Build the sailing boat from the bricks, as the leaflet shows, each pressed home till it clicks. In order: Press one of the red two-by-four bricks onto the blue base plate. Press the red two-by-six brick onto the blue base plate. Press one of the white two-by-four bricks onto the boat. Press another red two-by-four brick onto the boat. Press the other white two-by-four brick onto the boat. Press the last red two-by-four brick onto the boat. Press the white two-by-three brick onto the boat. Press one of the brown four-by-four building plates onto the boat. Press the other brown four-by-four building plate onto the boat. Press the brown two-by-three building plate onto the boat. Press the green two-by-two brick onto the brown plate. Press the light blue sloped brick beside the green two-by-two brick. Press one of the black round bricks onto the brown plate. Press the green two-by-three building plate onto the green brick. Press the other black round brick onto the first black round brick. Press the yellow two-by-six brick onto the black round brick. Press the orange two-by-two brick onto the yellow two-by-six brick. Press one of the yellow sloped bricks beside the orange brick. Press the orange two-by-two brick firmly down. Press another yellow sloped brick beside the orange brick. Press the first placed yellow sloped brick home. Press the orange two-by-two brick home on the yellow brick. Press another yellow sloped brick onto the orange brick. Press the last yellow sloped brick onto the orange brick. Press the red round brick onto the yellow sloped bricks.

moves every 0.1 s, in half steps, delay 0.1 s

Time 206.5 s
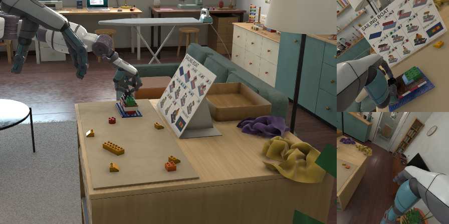C520 R435558492500600500600500499119t521486652i530630654m506630655e344571425 L453655754498600500403498474013t525466633i527420636m509444579e315580756

L497502497500498500500
L500500497t501487495i501514493
Lt501486494i502515492
L500502500
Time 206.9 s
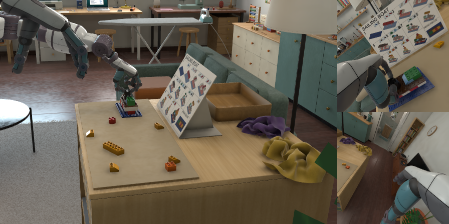C520 R435558493500600500600500499119t521486652i530630654m506630655e344571425 L453656754498600500404498474013t525466634i526420636m509444579e315580756

L497502503t501487494i502514493
Lt500490496i501512495
Lt501488495i502513494
L501502502t500489495i502512494
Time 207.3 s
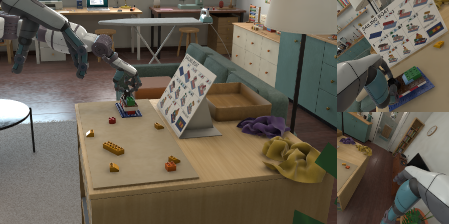C520 R435558492500600500600500499119t521486652i530630654m506630655e344571425 L452656754498600500404498474013t525466634i526420636m509444579e315580756

Lt500488495i502513494
L500502500t501486494i503514493
L500504500t501487495i503514494
L500508500t501486494i503514493
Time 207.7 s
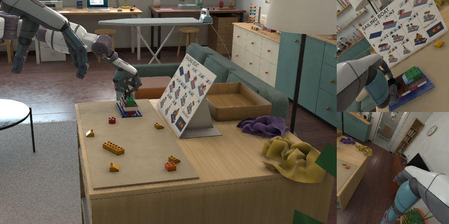C520 R435558492500600500600500499119t521486652i530630654m506630655e344571425 L452656754498600500404498474013t525466634i527420636m509444579e315580756

L499514498i502515493
L497518500
L497520500
L497524503
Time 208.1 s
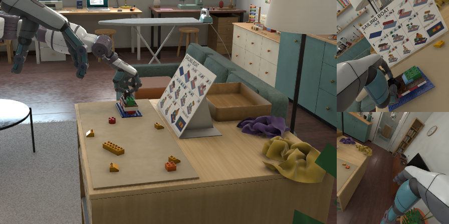C520 R434558492500600500600500499119t521486652i530630654m506630655e344571425 L452656754498600500404498473013t525466633i526420636m509444579e315580756

hold
hold
L498514501
L498510501
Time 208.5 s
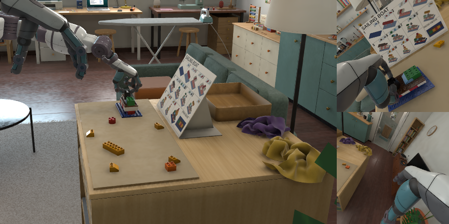C520 R434558492500600500600500499119t521486652i530630654m506630655e344571425 L452657754498600500404498474013t525465632i526420636m509444579e315580756

hold
L498510501
hold
hold
L498514501
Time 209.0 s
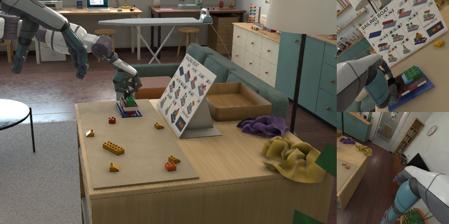C520 R435558492500600500600500499119t521486652i530630654m506630655e344571425 L452657754498600500404498474013t525465633i526420636m509444579e315580756

L498518501
L498520501
L498524501
hold
hold
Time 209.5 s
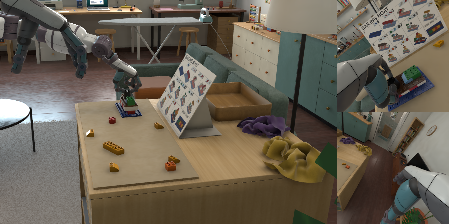C520 R434558492500600500600500499119t521486652i530630654m506630655e344571425 L452657754498600500404498473013t525465632i526419636m509444579e315580756

L500518500
L500514500
L500512500
hold
hold
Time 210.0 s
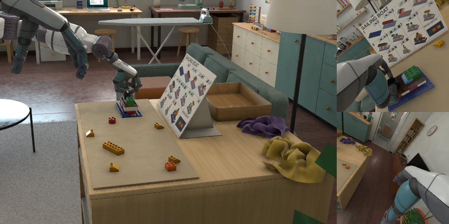C520 R434558492500600500600500499119t521486652i530630654m506630655e344571425 L452657754498600500404498473013t525465632i526420636m509444579e315580756

L500510500t500490497i502513495
L500506500t500497499i501505498
L500504500t500501500i500499500
L500502500
L500498500t500502500i500499500
L500492500t500502500i500499500
